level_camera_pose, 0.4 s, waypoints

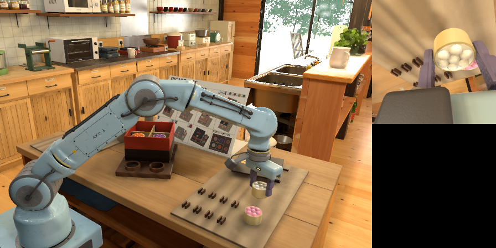R 216 485 778, 0 100 0, 59 0 -81, 49. Base. Camera 563, 1 36 93, 100 -2 0
R554621444500600500559500419049 B500500500

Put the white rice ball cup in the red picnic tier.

R533601464500600500560501420047
